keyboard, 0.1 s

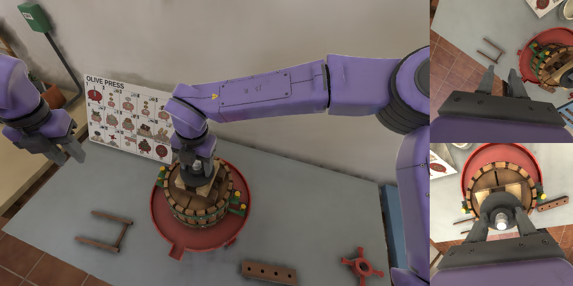R -48 471 289, 0 100 0, 94 0 -34, 58. L -330 391 265, 0 100 0, 98 0 17, 32. Base. Head 0 52. Camera 754, 0 79 62, 100 0 0

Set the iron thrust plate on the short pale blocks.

R> d1 r13 z4
